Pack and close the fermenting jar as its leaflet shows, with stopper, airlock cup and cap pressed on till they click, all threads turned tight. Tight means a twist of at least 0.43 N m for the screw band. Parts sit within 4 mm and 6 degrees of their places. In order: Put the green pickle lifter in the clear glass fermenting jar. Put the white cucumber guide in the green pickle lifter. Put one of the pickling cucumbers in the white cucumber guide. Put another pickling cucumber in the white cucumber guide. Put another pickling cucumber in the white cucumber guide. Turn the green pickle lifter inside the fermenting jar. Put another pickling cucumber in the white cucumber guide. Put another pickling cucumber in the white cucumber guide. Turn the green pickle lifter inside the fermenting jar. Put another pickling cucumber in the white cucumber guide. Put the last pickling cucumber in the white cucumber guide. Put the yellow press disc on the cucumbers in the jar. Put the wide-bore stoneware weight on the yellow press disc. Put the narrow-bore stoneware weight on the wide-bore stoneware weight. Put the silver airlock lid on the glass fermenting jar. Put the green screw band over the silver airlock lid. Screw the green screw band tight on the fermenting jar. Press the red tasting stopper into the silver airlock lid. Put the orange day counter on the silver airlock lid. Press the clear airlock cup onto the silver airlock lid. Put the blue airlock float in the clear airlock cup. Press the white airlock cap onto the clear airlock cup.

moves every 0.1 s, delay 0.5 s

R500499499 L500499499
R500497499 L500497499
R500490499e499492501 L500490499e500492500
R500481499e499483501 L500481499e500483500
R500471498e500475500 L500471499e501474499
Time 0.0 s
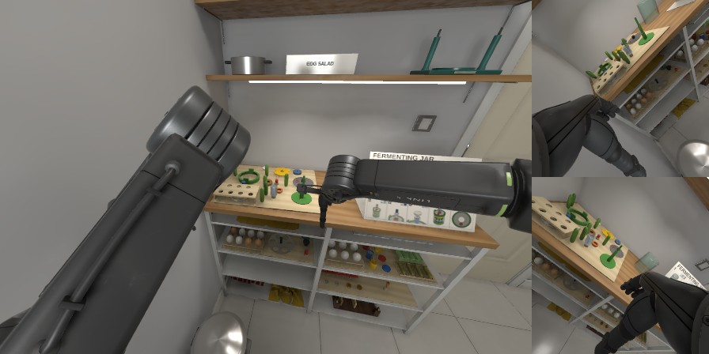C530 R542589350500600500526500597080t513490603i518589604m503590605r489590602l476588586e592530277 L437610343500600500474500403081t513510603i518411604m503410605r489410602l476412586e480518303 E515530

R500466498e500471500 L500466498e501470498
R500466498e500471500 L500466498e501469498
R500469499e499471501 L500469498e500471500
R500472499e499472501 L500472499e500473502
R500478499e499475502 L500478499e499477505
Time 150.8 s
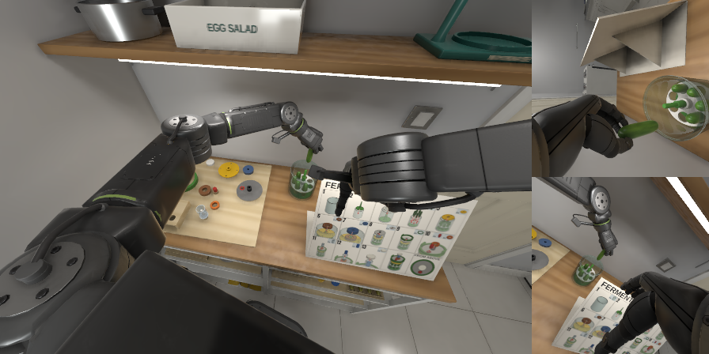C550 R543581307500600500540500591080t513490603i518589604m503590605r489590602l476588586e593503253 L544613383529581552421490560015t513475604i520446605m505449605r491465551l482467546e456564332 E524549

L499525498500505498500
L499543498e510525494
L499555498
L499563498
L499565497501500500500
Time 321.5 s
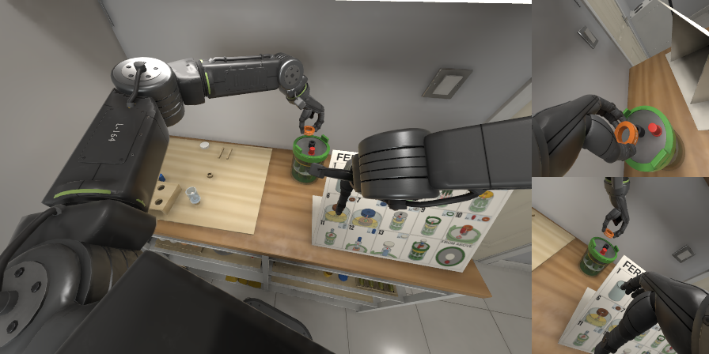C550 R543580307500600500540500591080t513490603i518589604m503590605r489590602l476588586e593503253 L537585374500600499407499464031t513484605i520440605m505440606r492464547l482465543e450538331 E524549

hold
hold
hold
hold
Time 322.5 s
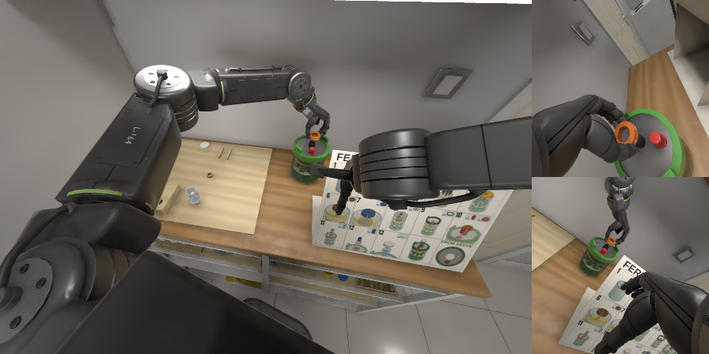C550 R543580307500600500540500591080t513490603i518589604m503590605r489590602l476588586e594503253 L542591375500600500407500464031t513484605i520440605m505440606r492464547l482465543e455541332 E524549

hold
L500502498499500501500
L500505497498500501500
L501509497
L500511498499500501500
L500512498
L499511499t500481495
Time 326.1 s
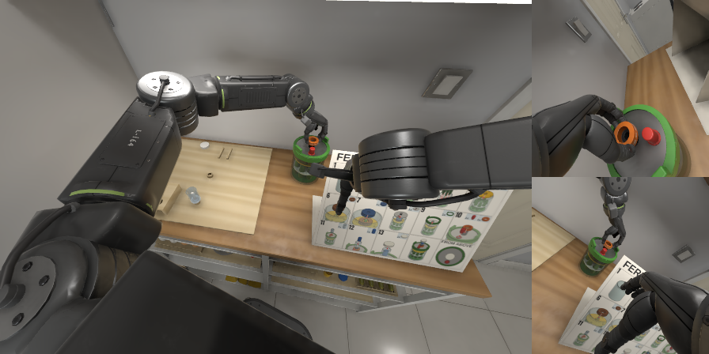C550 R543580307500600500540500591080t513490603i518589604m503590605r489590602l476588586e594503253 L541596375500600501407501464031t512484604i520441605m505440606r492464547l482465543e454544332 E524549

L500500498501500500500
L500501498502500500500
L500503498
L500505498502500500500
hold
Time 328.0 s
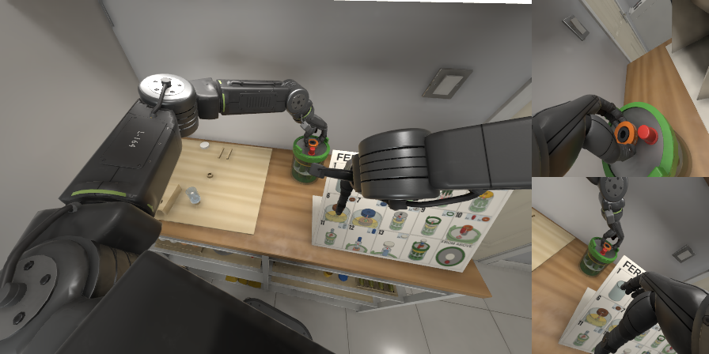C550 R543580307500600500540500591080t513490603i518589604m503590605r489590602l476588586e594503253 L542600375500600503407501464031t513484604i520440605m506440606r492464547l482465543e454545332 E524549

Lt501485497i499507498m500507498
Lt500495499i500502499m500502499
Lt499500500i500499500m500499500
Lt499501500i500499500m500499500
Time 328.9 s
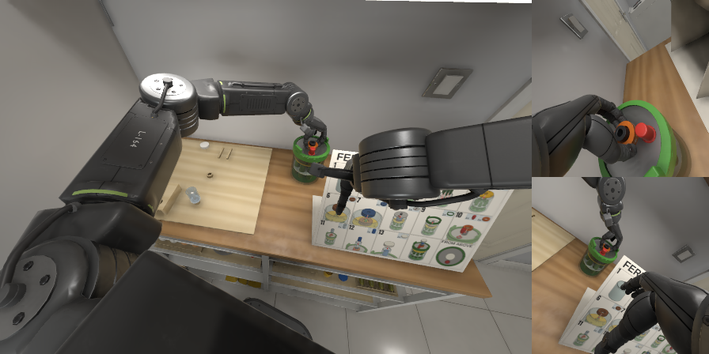C550 R543580307500600500540500591080t513490603i518589604m503590605r489590602l476588586e594503253 L542601375500600503407501464035t514486604i520438605m506438606r492464547l482465543e454545332 E524549

Lr500501504l501502505
L500498499t499500500r500500505
L500493499r500501504l500500503
L500486499r500501504l500500502
L500482498
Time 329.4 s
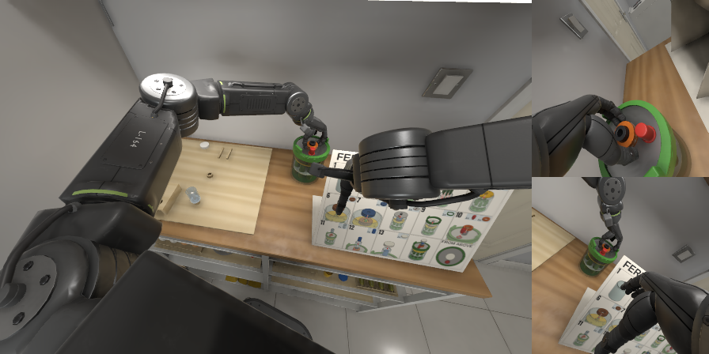C550 R543580307500600500540500591080t513490603i518589604m503590605r489590602l476588586e594503253 L542601375500600503407501464045t513490604i520433605m506432606r492465548l481465543e454545332 E524549

L499482498
L499487498l501500501
hold
L500496499
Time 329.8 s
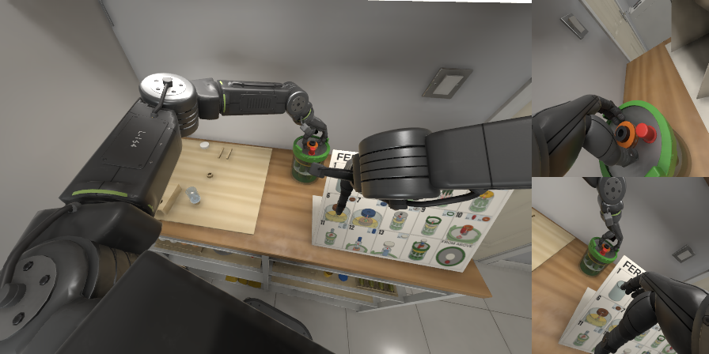C550 R543580307500600500540500591080t513490603i518589604m503590605r489590602l476588586e594503253 L542600375500600503407501464047t513491604i520432605m506431606r492466553l482467548e454545332 E524549

hold
hold
hold
L489495495t500505500i500494500m500495499
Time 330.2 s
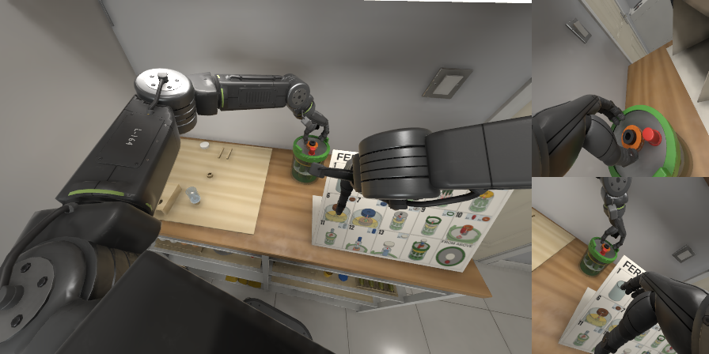C550 R543580307500600500540500591080t513490603i518589604m503590605r489590602l476588586e594503253 L542595374500600503407501464047t513491604i520432605m506431606r492466555l482467550e454542332 E524549

L477491491500499500500
L460485486500498500500
L448482481499497500500e447486491
L440481478499497500500e439487486
L436483476499497500500e437490482
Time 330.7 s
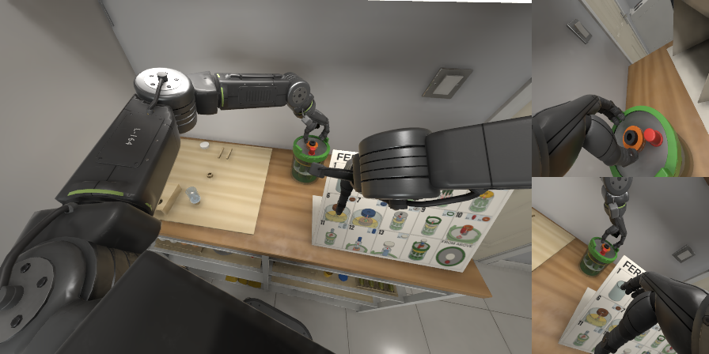C550 R543580307500600500540500591080t513490603i518589604m503590605r489590602l476588586e594503253 L542595374500600503407501464047t513491604i520432605m506431606r492466556l482467550e454542332 E524549

L434487475499497500500e435495477
L433490474498497501500
L432495474498496501500
L432499474498496501500
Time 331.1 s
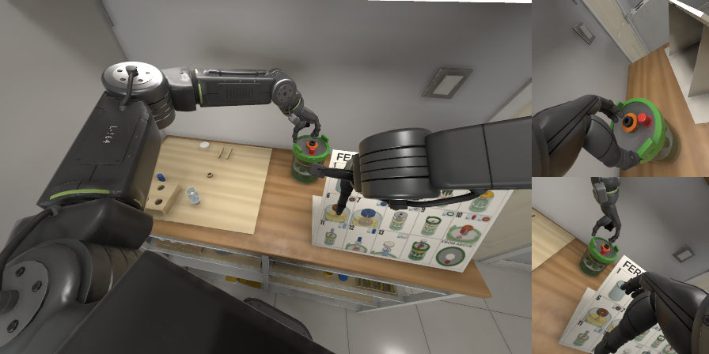C550 R543580307500600500540500591080t513490603i518589604m503590605r489590602l476588586e594503253 L530591371501600503407502462057t512495604i520426605m506426605r492466556l482467550e443540330 E524549

L432504475
L432509475499497501500
L433512475499497501500
L433514475499496501500
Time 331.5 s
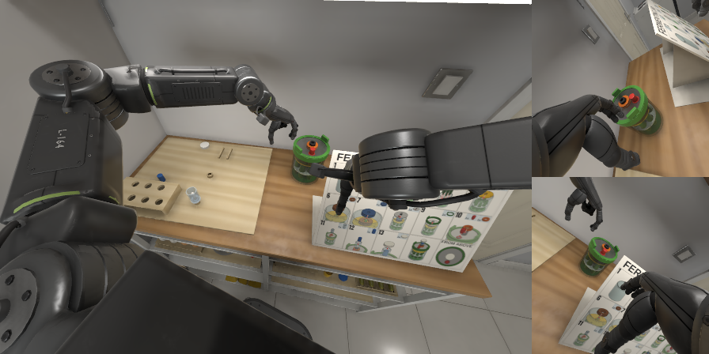C550 R543580307500600500540500591080t513490603i518589604m503590605r489590602l476588586e594503253 L510587364501600503409502459057t512495604i520426605m506426605r492466556l482467550e423537324 E524549

L434516475499496500500
L434518475499496501500
L435520475499497501500
L435522476498497501500
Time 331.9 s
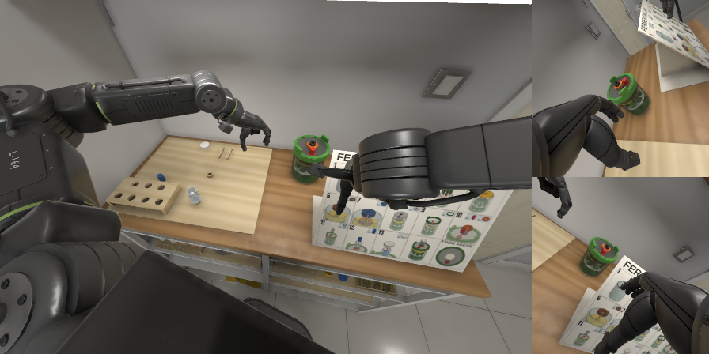C550 R543580307500600500540500591080t513490603i518589604m503590605r489590602l476588586e594503253 L487589356501600502411501455057t512495604i520426605m506426605r492466556l482467550e400544309 E524549

L436524476499497501500e477531439
L437526476498496501500
L441529477
L447532479499497500500
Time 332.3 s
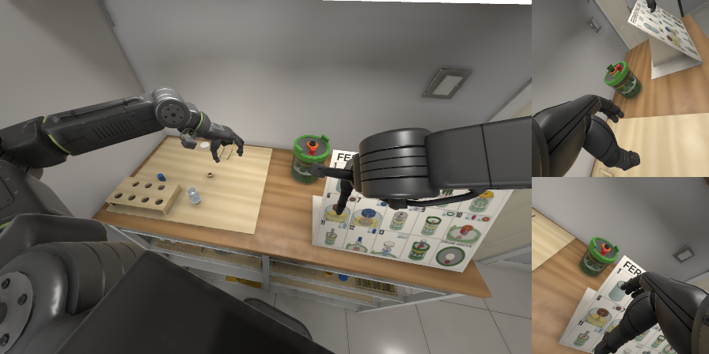C550 R543580307500600500540500591080t513490603i518589604m503590605r489590602l476588586e594503253 L469594349501600502412501452057t512495604i520426605m506426605r492466556l482467550e390551297 E524549

L461534485
L477532491
L490523495
hold
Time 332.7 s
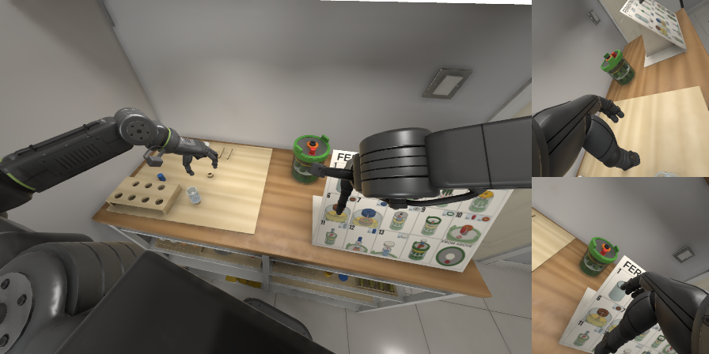C550 R543580308500600500540500591080t513490603i518589604m503590605r489590602l476588586e595503253 L448602342500600501414501448057t512495604i520426605m506426605r492466556l482467550e381562273 E524549

hold
hold
hold
hold
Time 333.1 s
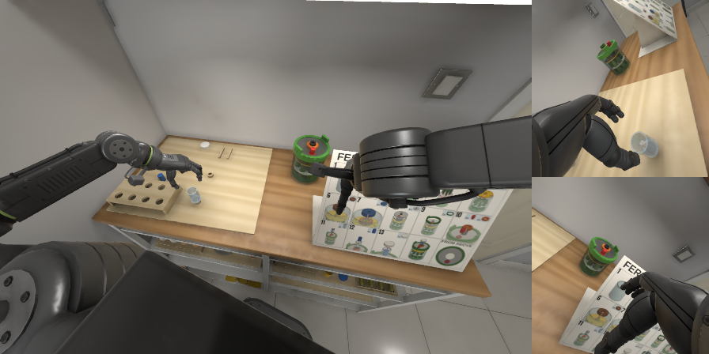C550 R543580308500600500540500591080t513490603i518589604m503590605r489590602l476588586e595503254 L438612338501600500415501447057t512495604i520426605m506426605r492466556l482467550e380565264 E524549

hold
hold
hold
L501499499
hold
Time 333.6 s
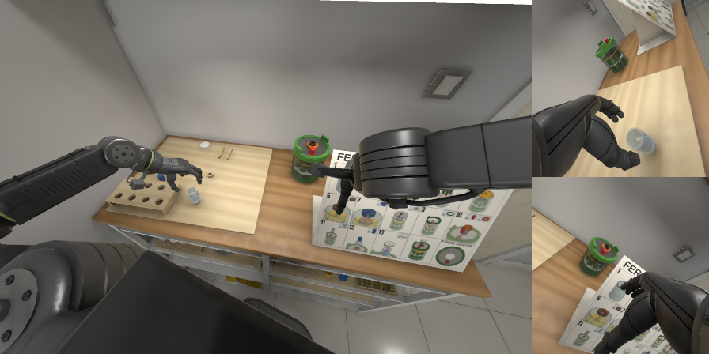C550 R543580308500600500540500591080t513490603i518589604m503590605r489590602l476588586e594503254 L438613338501600500415500447057t512495604i520426605m506426605r492466556l482467550e379565264 E524549

hold
L501510499t500494500i500505500m500505500e501503502
L501521499e501503503
L501529499i500505500e501503504
L500530499t500495500i500505500m500505500
L500521498t500496500i500505500m500505500
L500512498t500496500i500505500
Lt500496500i500505500m500505500
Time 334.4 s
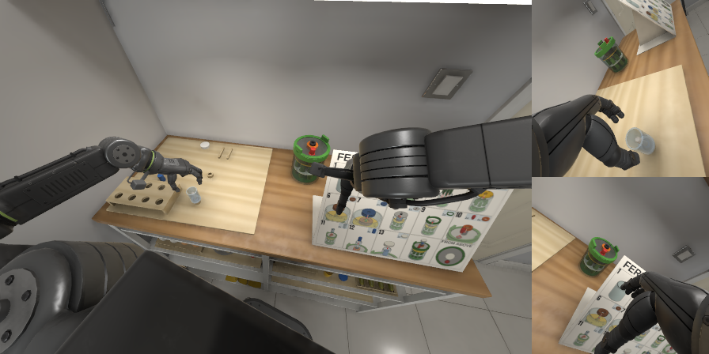C550 R543580308500600500540500591080t513490603i518589604m503590605r489590602l476588586e594503254 L438616338500600500415500447050t512492604i520429605m506429605r492466556l482467550e379566264 E524549

Lt500496500i500505500m500505500
Lt500496500i500505500
Lt500496500i500505500m500504500
Lt500501500i499500500m500505500
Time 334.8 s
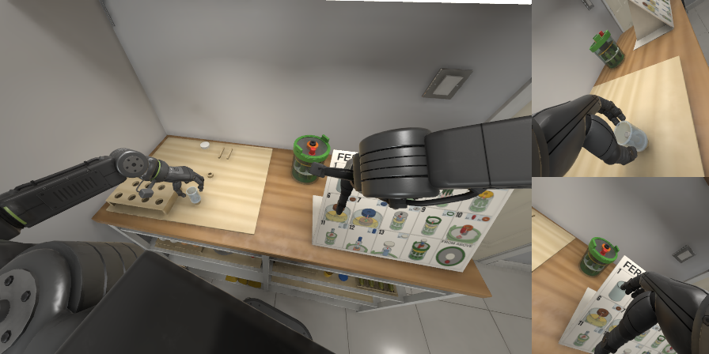C550 R543580308500600500540500591080t513490603i518589604m503590605r489590602l476588586e594503253 L438623338501600500415500447039t513487604i520435605m506435605r492466556l482467550e380566265 E524549

Lt501494499i499503499m500502499
Lt502481496i499509498m499507498r500500498l500500498
Lt503469490i499515496m499511495
Lt503468488i498516495m499514494r500500497
Lt503468488i497518495m500516494l500500498
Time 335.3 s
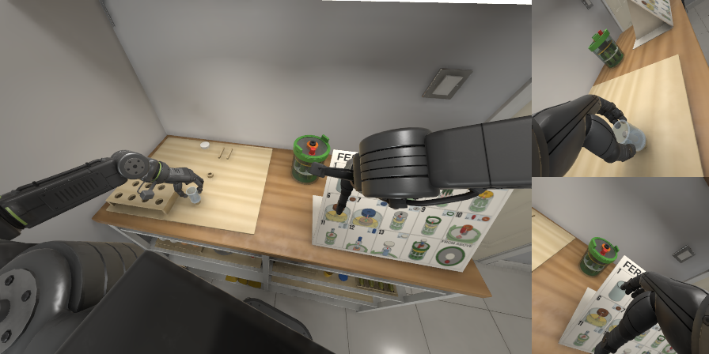C550 R543580308500600500540500591080t513490603i518589604m503590605r489590602l476588586e594503253 L438624338500600500415500447032t513484605i520439606m506439605r492466556l482467550e380566265 E524549

Lr500500498
Lt502469488r500500498l501500498
Lr500500498l501499498
hold
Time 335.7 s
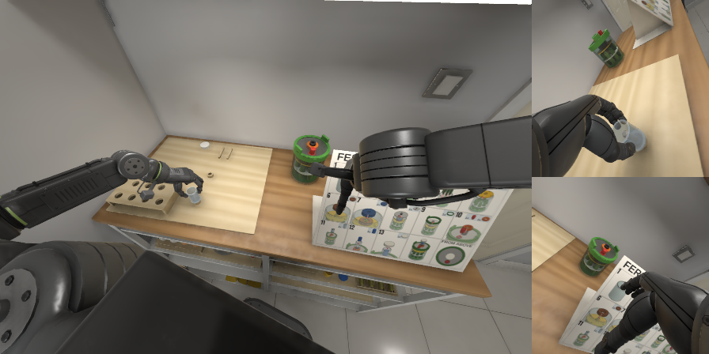C550 R543580308500600500540500591080t513490603i518589604m503590605r489590602l476588586e594503253 L438624338500600500415500447028t513481604i521440605m505440605r492467554l482467548e380566265 E524549

Lr500500498l500500498
hold
L501497499
L501486499r500499498l500499499
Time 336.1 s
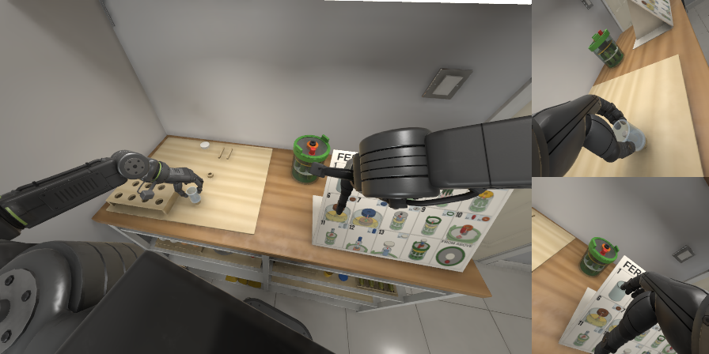C550 R543580308500600500540500591080t513490603i518589604m503590605r489590602l476588586e594503253 L438624338500600500415500447028t513481604i520441605m505441605r492467551l482467546e380566265 E524549

L502473500
L511459503
L524452507e502493519
L539451512500499500500e506489536
L551455516r499499499l500499499
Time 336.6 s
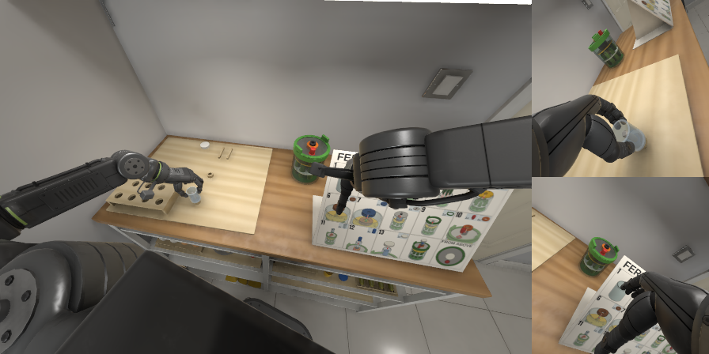C550 R543580308500600500540500591080t513490603i518589604m503590605r489590602l476588586e594503253 L438624338500600500415500447028t513481604i520441605m505440605r492467549l482467544e380566265 E524549

L558459519
L562462520500499500500
L564465520
L566467520
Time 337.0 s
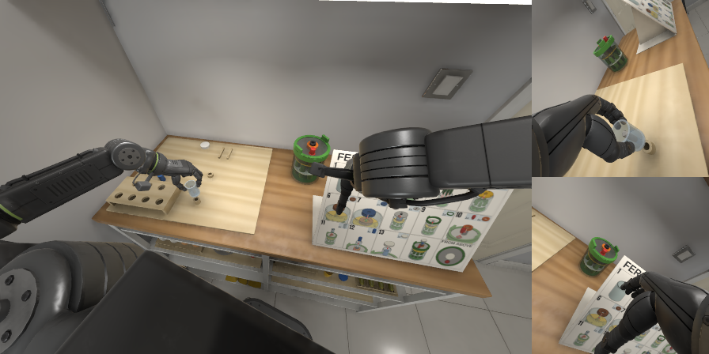C550 R543580308500600500540500591080t513490603i518589604m503590605r489590602l476588586e595503254 L440614339500600500415500447028t512481604i520441605m506440605r492466548l482465543e380565267 E524549

L568471521501499499500
L569475521
L570478522501499499500e549466555
L571481522e554466551
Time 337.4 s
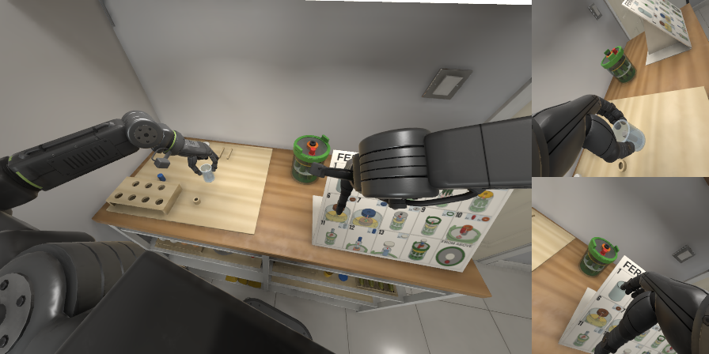C550 R543580308500600500540500591080t513490603i518589604m503590605r489590602l476588586e594503253 L459600346500600500416500446028t512481604i520441605m506440605r491465547l482464543e385556287 E524549

L571482523501499499500
L571483523501499499500
L570482523
L570481522501499499500
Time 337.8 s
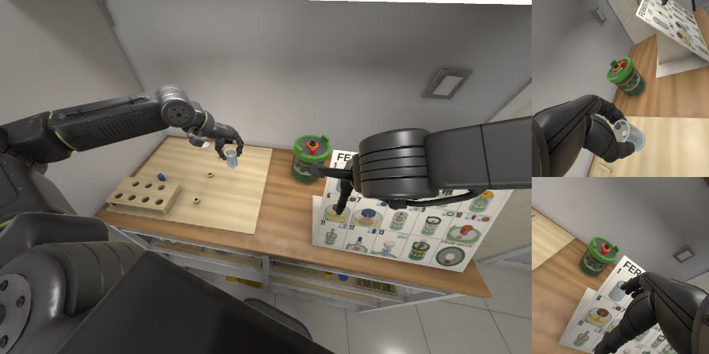C550 R543580308500600500540500591080t513490603i518589604m503590605r489590602l476588586e594503253 L479591353500600500416500445028t512481604i520441605m506440605r491465547l482464542e397546306 E524549

L570479522501499499500
L570478522501498499500e570484522
L569477522e572486517
L567478522
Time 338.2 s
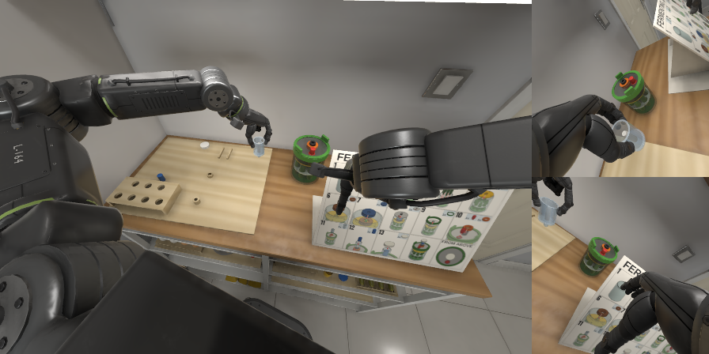C550 R543580307500600500540500591080t513490603i518589604m503590605r489590602l476588586e594503253 L500586360500600499417499444028t512481604i520441605m506440605r491465547l482464542e415537319 E524549

L558488519
L546502515
L529516510
L515523505
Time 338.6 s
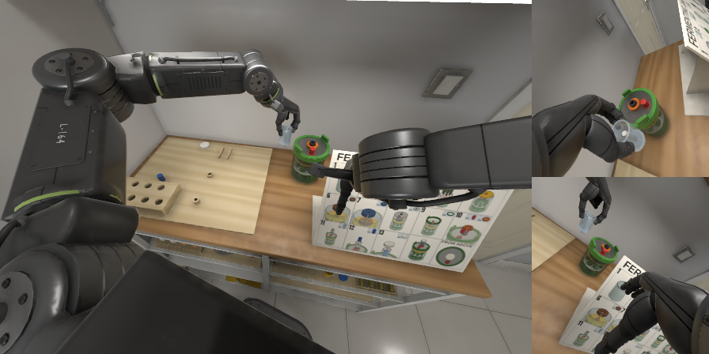C550 R543580307500600500540500591080t513490603i518589604m503590605r489590602l476588586e594503253 L521580368500600499418499443028t512481604i520441605m506440605r491465547l482464542e436531327 E524549

L505520502
hold
hold
L499501499
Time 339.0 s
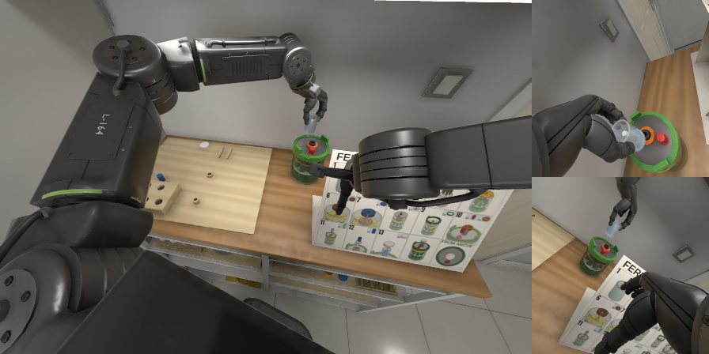C550 R543580307500600500540500591080t513490603i518589604m503590605r489590602l476588586e593503253 L537576373500600499418499443028t512481604i520441605m506440605r491465547l482464542e450531329 E524549

hold
hold
hold
hold
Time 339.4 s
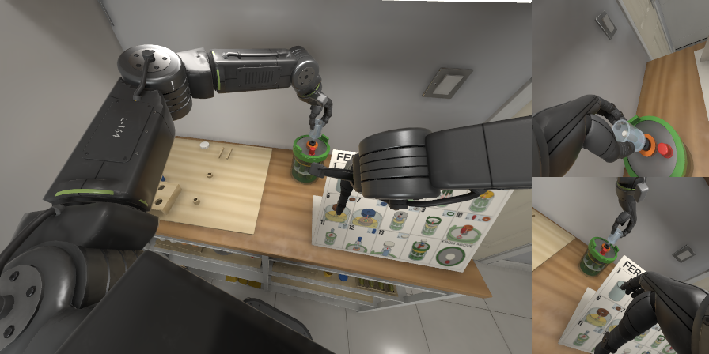C550 R543580307500600500540500591080t513490603i518589604m503590605r489590602l476588586e594503253 L542582375501600500418500443028t512481604i520441605m506440605r491465547l482464542e454534330 E524549

L499499499
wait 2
L499502499499499499500
L499504498498499499500
L499506498
L499507498
hold
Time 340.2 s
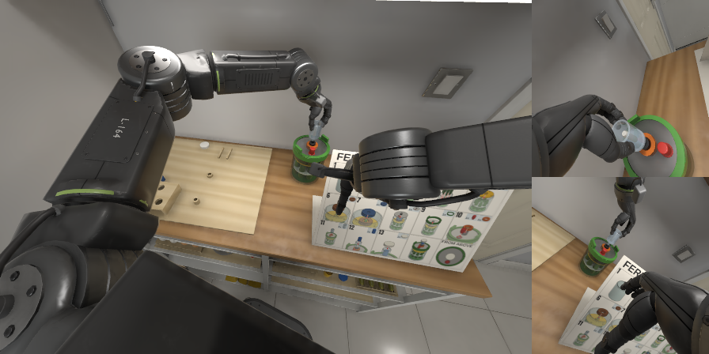C550 R543580307500600500540500591080t513490603i518589604m503590605r489590602l476588586e594503253 L541582375501600500418501443028t512481604i520441605m506440605r491465547l482464542e454534330 E524549

hold
hold
hold
L500505499t504464484i498520493m499518493r500499500
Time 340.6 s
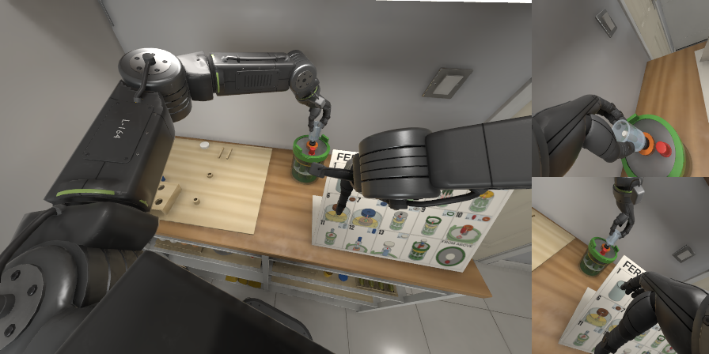C550 R543580307500600500540500591080t513490603i518589604m503590605r489590602l476588586e594503253 L541584375502600498418500442028t512481604i520441605m506440605r491465547l482464542e453535330 E524549

L500511499t505459479i498524491m499521491
L500516499t505458478i497524491e502506501
L500518499e502506501
L500516498m498522490
L499515498
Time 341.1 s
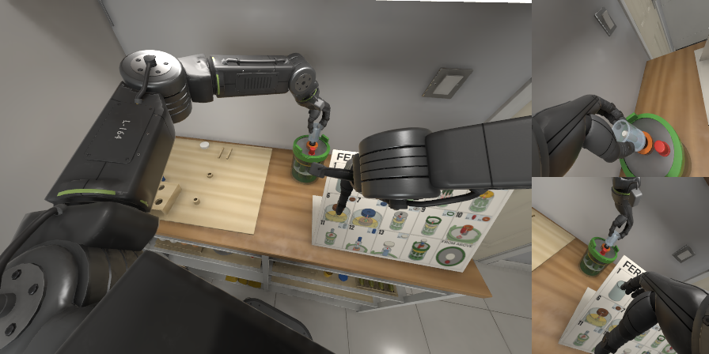C550 R543580307500600500540500591080t513490603i518589604m503590605r489590602l476588586e594503253 L541585375502600498418500442028t512481604i520441605m506440605r491465547l482464542e453536331 E524549

hold
hold
hold
hold
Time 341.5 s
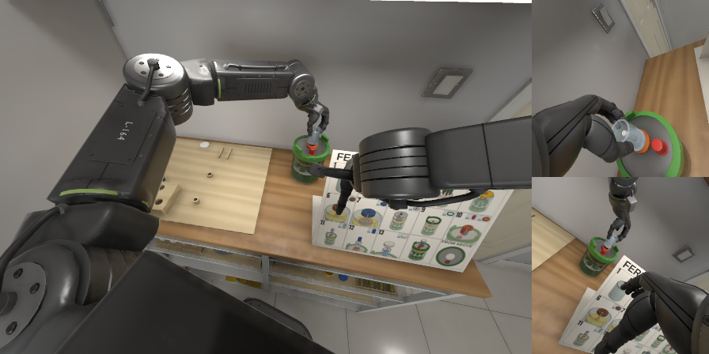C550 R543580307500600500540500591080t513490603i518589604m503590605r489590602l476588586e594503253 L541588375502600498419501442027t511481604i520441605m506440605r491464547l482464542e453537331 E524549

hold
L499508501
L498503501
L498498500
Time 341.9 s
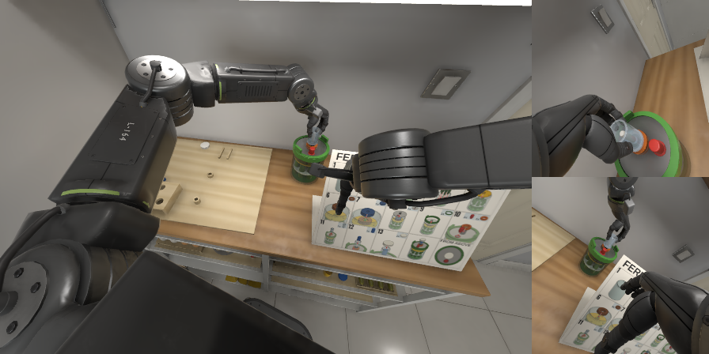C549 R543580308500600500540500591080t513490603i518589604m503590605r489590602l476588586e594503255 L542590375502600499418501442027t510480604i518441605m501441604r491464547l482464542e454538332 E524549

L498495500
L499495500499500500500
L499495499
hold
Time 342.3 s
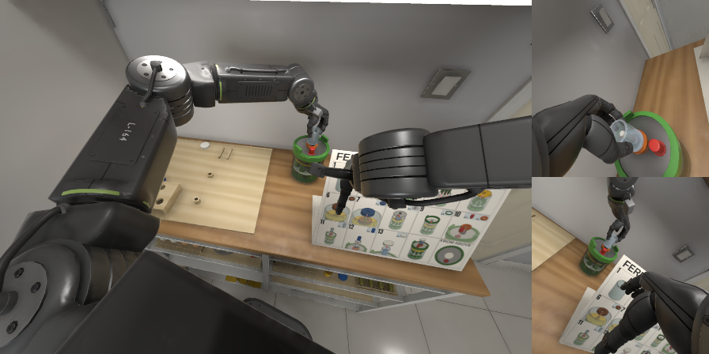C549 R543580308500600500540500591080t513490603i518589604m503590605r489590602l476588586e594503255 L542589376502600499418501442027t510480604i518441605m501441604r491464547l482464542e454538332 E524549

hold
hold
L499498499t502476493i500513497m502511497
Lt499500500i500501500m500501500
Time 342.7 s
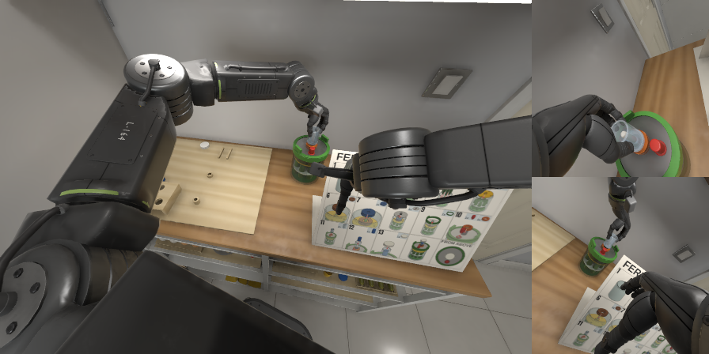C550 R543580307500600500540500591080t513490603i518589604m503590605r489590602l476588586e594503253 L541589375502600498418500442027t511481604i518441605m501442604r491464547l482464542e453537331 E524549

L499492499t500501500i500499500m500499500
L499485499t500501500i499498500m499499500
L499480499t500501499m499498499
L499480498t500502500i499498500m499497500
L500485498t500509500i500491500m501491500r500500502l500501503
Lt501508501i501492500m503492501r500501503
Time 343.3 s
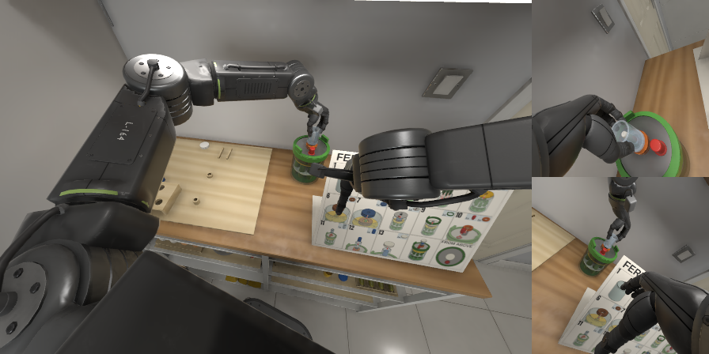C550 R543580307500600500540500591080t513490603i518589604m503590605r489590602l476588586e594503253 L541588375502600498418500442030t512483604i519440606m501441605r491464547l482464542e453537331 E524549

Lt501505500i502495499m504495500r500502506l501502505
Li502500500m504499500l500501502
Lt500499500r500500503
Lt500499500r500500502l500500501
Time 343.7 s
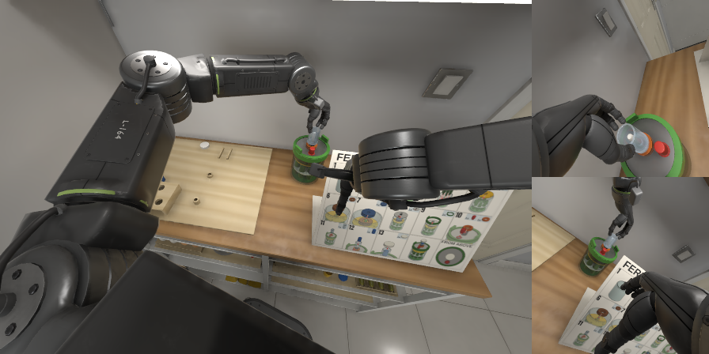C550 R543580307500600500540500591080t513490603i518589604m503590605r489590602l476588586e594503253 L541584375502600498418500442033t512484604i518438606m500439604r491464547l482464542e453535330 E524549

L497499498t500497500i500502500m501502500r500500503l501501503
L487496498t501493500i500503500m500503500r500500502e490496499
L473493497t500498500i500502500m500501500
L455488496t500493499i500504499m500503499
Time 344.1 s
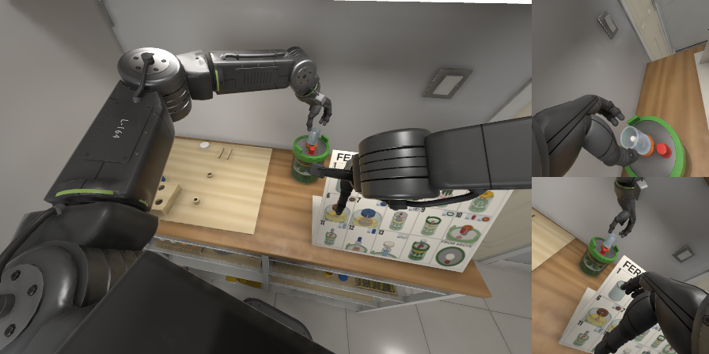C550 R543580307500600500540500591080t513490603i518589604m503590605r489590602l476588586e594503253 L541582375502600498418500442047t512491604i520431605m505432605r492466553l482466547e453535330 E524549

L441484495t500502500i500499500m500499500
L431483494500501501500t500502500i500499500
L427483494m500499501e438501483
L425486493500501501500e438503479
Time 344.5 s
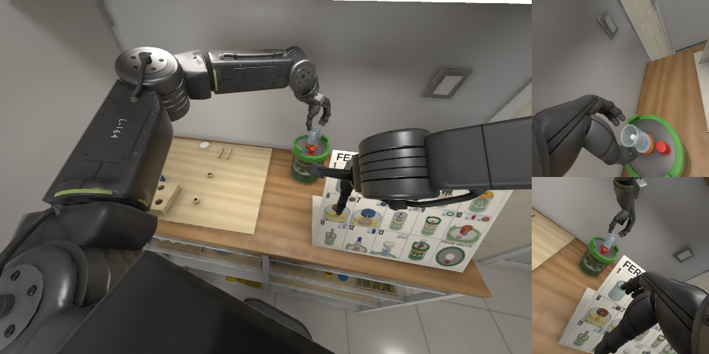C550 R543580307500600500540500591080t513490603i518589604m503590605r489590602l476588586e593503253 L538581374502600498418500442040t513486604i520434606m505434605r492466555l482467550e450534330 E524549

L425488493e439506475
L424492492e442510473
L424494493500501501500
L424498493
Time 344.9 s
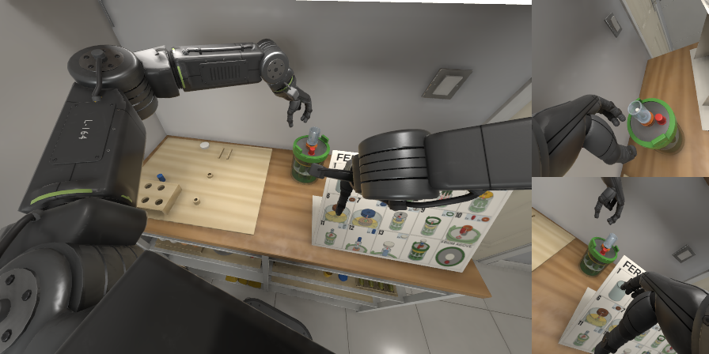C550 R543581307500600500540500591080t513490603i518589604m503590605r489590602l476588586e594503253 L520577373502600498418501443041t513487604i520434605m505433605r492466555l482467550e433533327 E524549

L424501493
L424504493
L424506493
L424510493
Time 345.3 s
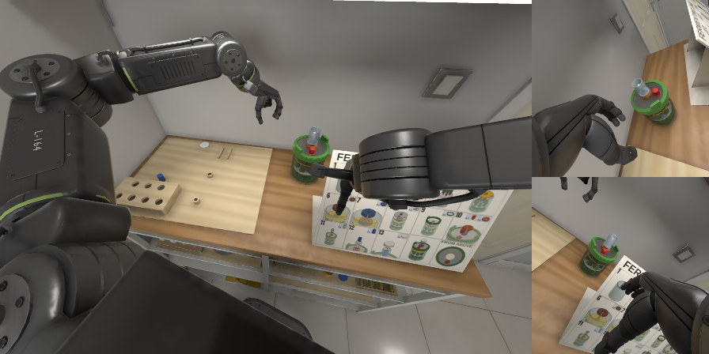C550 R543580307500600500540500591080t513490603i518589604m503590605r489590602l476588586e594503253 L496574372502600499418501443042t513488604i520434605m505434605r492466555l482467550e414535319 E524549

L425513493500500501500
L425518493
L427521493
L428525493500501501500
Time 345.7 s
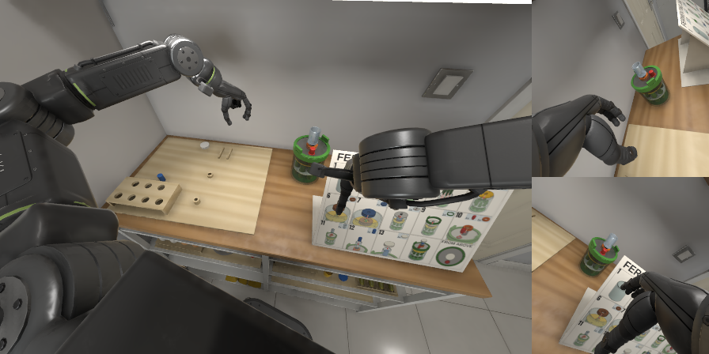C550 R543580307500600500540500591080t513490603i518589604m503590605r489590602l476588586e594503253 L476574370502600499418501443042t513488604i520434605m505434605r492466555l482467550e403541311 E524549

L430529493
L432533493
L434537494e489516473
L436540494e492517478
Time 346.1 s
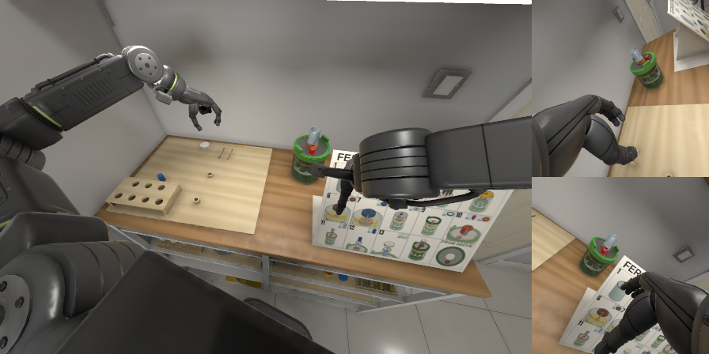C550 R543580307500600500540500591080t513490603i518589604m503590605r489590602l476588586e594503253 L451579368502600499418501443042t513488604i520434605m505434605r492466555l482467550e390550296 E524549

L438543494501500501500e493514481
L440545494e495510485
L441546494e497508491
L444548494
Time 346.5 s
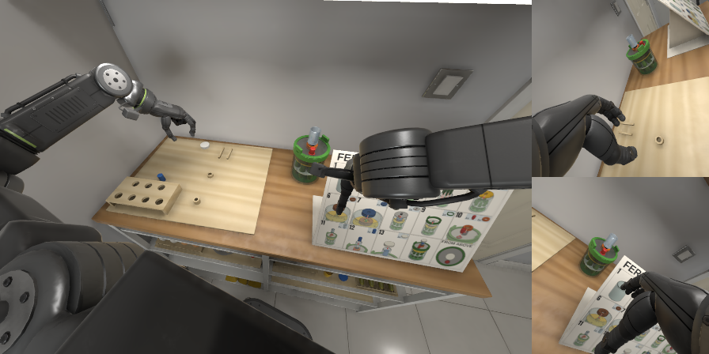C550 R543580307500600500540500591080t513490603i518589604m503590605r489590602l476588586e595503253 L429589367501600499417501444042t513488604i520434605m505434605r492466555l482467550e385555287 E524549

L450547495
L463545496
L477539497500500502500
L490526497
